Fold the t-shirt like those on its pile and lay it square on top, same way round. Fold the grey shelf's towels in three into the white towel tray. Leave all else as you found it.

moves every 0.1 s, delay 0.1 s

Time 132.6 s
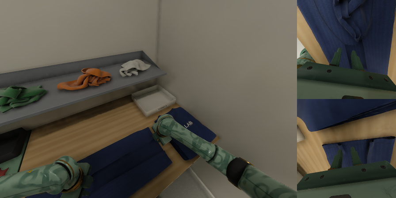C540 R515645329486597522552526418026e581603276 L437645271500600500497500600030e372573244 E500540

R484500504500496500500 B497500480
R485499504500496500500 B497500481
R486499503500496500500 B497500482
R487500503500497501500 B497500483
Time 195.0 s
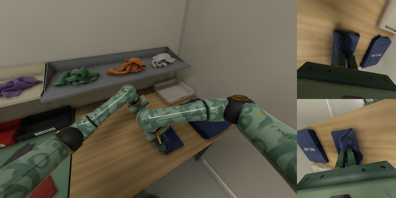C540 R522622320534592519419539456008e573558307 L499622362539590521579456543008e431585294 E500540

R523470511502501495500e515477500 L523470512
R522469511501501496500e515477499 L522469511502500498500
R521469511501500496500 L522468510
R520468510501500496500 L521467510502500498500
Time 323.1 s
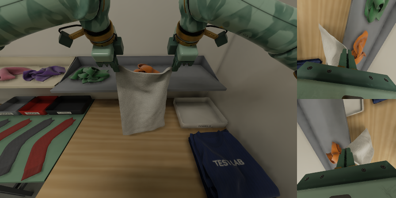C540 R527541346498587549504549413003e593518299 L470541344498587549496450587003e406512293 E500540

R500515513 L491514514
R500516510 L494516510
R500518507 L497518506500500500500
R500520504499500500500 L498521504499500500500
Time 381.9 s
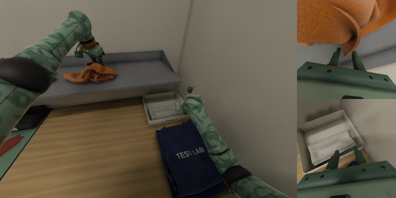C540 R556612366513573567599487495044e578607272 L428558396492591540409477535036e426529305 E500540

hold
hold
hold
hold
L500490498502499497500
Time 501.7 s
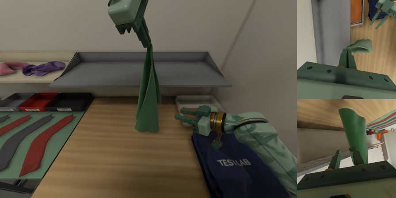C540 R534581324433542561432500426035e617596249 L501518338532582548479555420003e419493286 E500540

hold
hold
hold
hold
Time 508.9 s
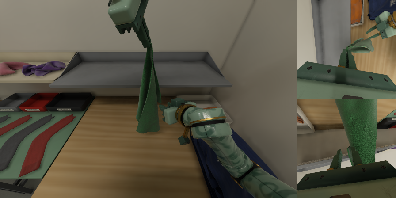C540 R519576331468550580407500463029e584602275 L501518338532582548479555420003e419493286 E500540

hold
hold
hold
hold
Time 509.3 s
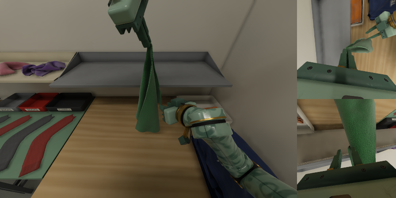C540 R519576331468550580407500462029e585602275 L501518338532582548479555420003e419493286 E500540

hold
hold
hold
hold
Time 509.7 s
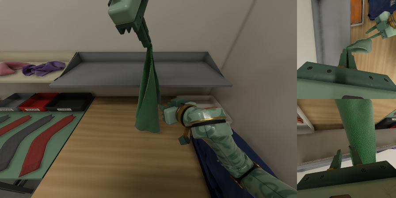C540 R519576331467550580407500462029e585602275 L501518338532582548479555420003e419493286 E500540

hold
R500499500
hold
R499497502
R497496503
R495495505
R494495507
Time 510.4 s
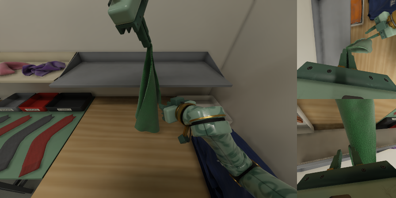C540 R519575332467550580407500462029e584602276 L501518338532582548479555420003e419493286 E500540

R495497507
R496499507
R497501508
R497503508
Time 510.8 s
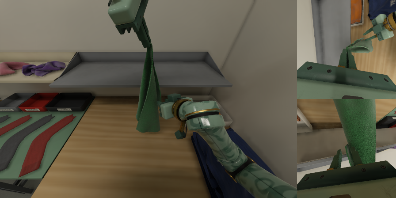C540 R517574335468550580407500462029e581601279 L501518338532582548479555420003e419493286 E500540

R497505508
R498506507
R498505506
R499504504
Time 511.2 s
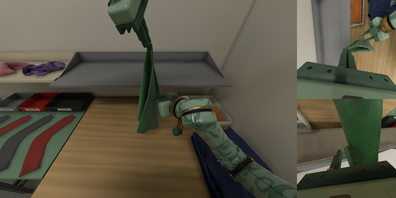C540 R515576338468550580407500462029e582600279 L501518338532582548479555420003e419493286 E500540

hold
hold
hold
hold
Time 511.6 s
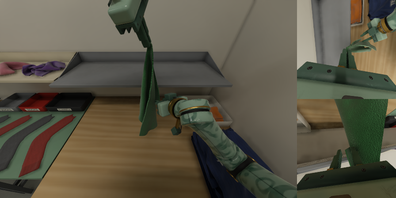C540 R515577340467550580407500462029e582600279 L501518338532582548479555420003e419493286 E500540

hold
hold
hold
hold
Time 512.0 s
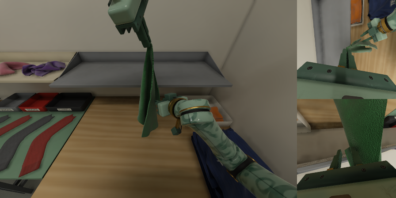C540 R515577340467550580407500462029e582600279 L501518338532582548479555420003e419493286 E500540

hold
hold
hold
hold
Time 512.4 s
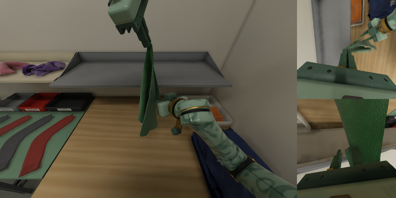C540 R515577340467550580407500462029e582600279 L501518338532582548479555420003e419493286 E500540

hold
hold
hold
hold
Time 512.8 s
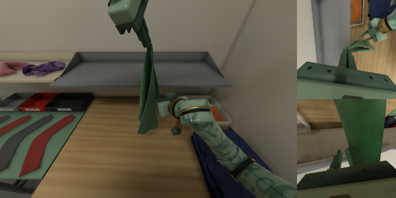C540 R515577340467550580407500462029e582600279 L501518338532582548479555420003e419493286 E500540

hold
hold
hold
hold
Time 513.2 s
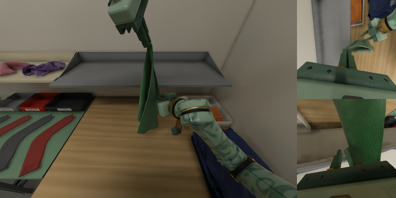C540 R515577340467550580407500462029e582600279 L501518338532582548479555420003e419493286 E500540

hold
hold
hold
hold
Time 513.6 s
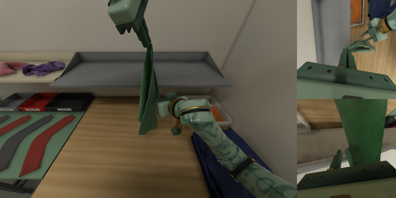C540 R515577340467550580407500462029e582600279 L501518338532582548479555420003e419493286 E500540

hold
hold
hold
hold
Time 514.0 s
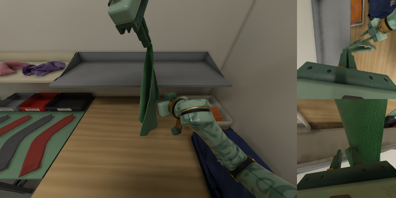C540 R515577340467550580407500462029e582600279 L501518338532582548479555420003e419493286 E500540

hold
hold
hold
hold
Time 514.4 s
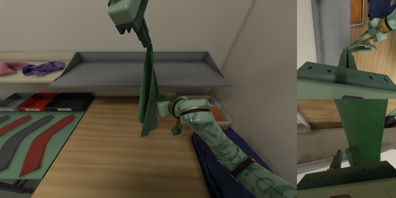C540 R515577340467550580407500462029e582600279 L501518338532582548479555420003e419493286 E500540

hold
hold
hold
hold
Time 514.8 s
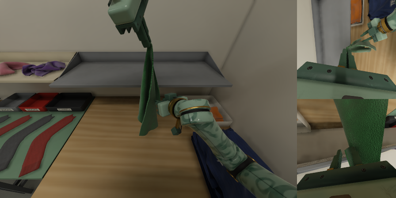C540 R515577340467550580407500462029e582600279 L501518338532582548479555420003e419493286 E500540

hold
hold
hold
hold
hold
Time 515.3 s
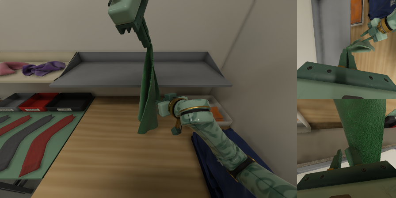C540 R515577340467550580407500462029e582600279 L501518338532582548479555420003e419493286 E500540

R501500500
R503500501
R504500501
R503500500
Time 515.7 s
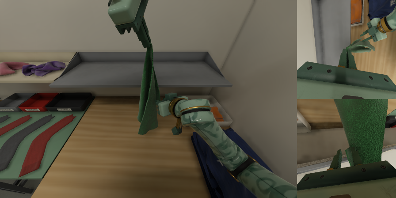C540 R516578340467550580407500462029e583600279 L501518338532582548479555420003e419493286 E500540

R503500500
R503500501
hold
hold
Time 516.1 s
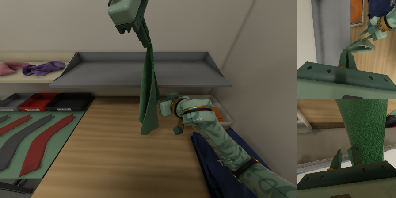C540 R517578340467550580407500462029e584600278 L501518338532582548479555420003e419493286 E500540

hold
R500499499
hold
hold
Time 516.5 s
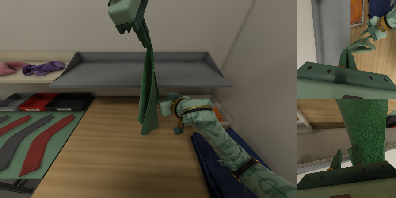C540 R517578340467550580407500462029e584600278 L501518338532582548479555420003e419493286 E500540

hold
hold
hold
hold
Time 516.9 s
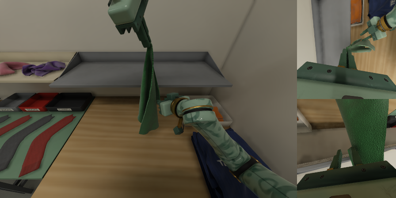C540 R517578340467550580407500462029e584600278 L501518338532582548479555420003e419493286 E500540

hold
hold
hold
hold
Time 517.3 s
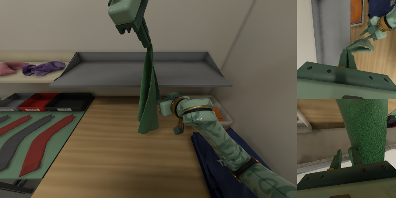C540 R517578340467550580407500462029e584600278 L501518338532582548479555420003e419493286 E500540

hold
hold
hold
R498499505500496500500
R496499510501491501500
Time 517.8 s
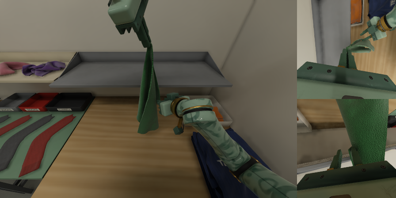C540 R517578340467550580408500462029e584600278 L501518338532582548479555420003e419493286 E500540

R495499511501489501500
R496499510501490501500
R497499506501494500500
hold
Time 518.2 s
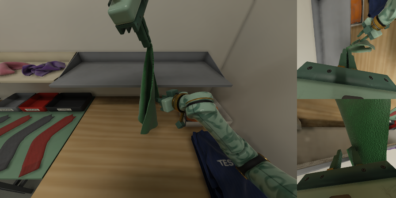C540 R515577345455549575414500449029e589597279 L501518338532582548479555420003e419493286 E500540

hold
hold
R501499500
hold
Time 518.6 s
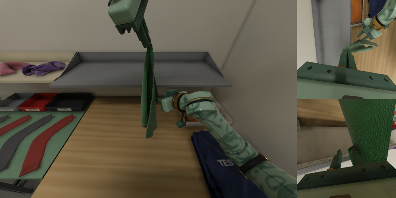C540 R515577345455549575414500448029e590597279 L501518338532582548479555420003e419493286 E500540

hold
hold
hold
hold
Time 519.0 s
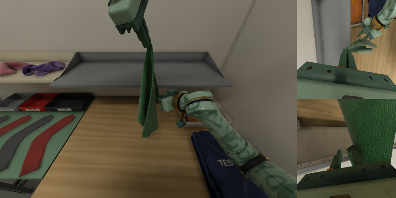C540 R515577345455549575414500448029e590596279 L501518338532582548479555420003e419493286 E500540

hold
hold
hold
hold
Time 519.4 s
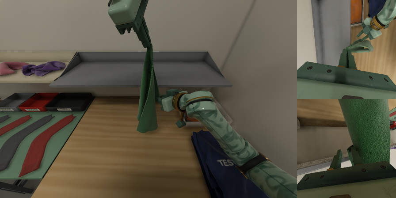C540 R515577345455549575414500448029e590596279 L501518338532582548479555420003e419493286 E500540

hold
hold
hold
hold
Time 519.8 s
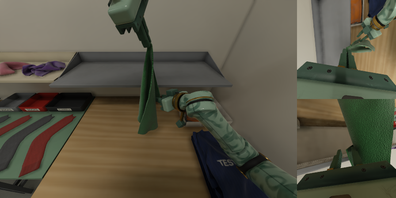C540 R515577345455549575414500448029e590596279 L501518338532582548479555420003e419493286 E500540

hold
hold
hold
hold
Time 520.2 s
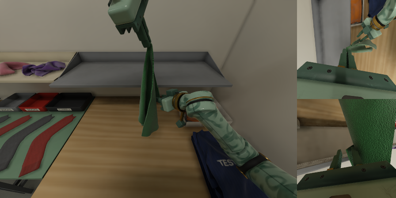C540 R515577345455549575414500448029e590596279 L501518338532582548479555420003e419493286 E500540

hold
hold
hold
hold
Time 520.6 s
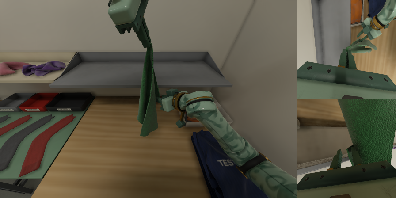C540 R515577345455549575414500448029e590596279 L501518338532582548479555420003e419493286 E500540

hold
hold
hold
hold
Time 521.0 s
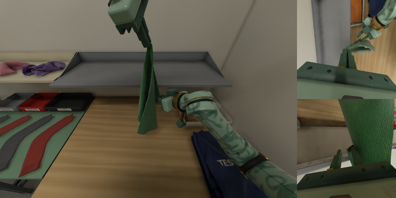C540 R515577345455549575414500448029e590596279 L501518338532582548479555420003e419493286 E500540

hold
hold
hold
hold
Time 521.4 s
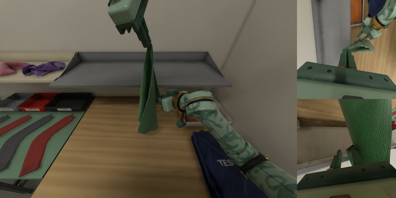C540 R515577345455549575414500448029e590596279 L501518338532582548479555420003e419493286 E500540

hold
hold
hold
hold
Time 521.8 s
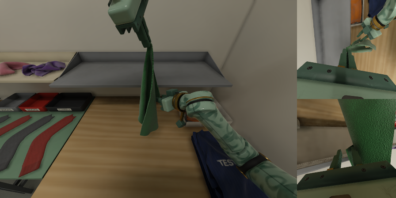C540 R515577345455549575414500448029e590596279 L501518338532582548479555420003e419493286 E500540

hold
hold
hold
hold
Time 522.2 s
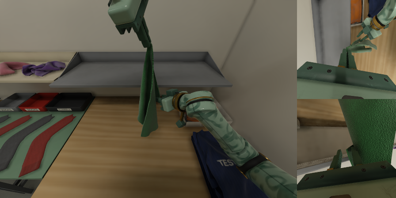C540 R515577345455549575414500448029e590596279 L501518338532582548479555420003e419493286 E500540

hold
hold
hold
hold
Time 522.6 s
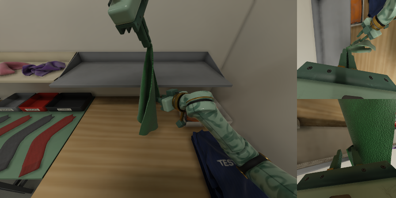C540 R515577345455549575414500448029e590596279 L501518338532582548479555420003e419493286 E500540

hold
hold
hold
hold
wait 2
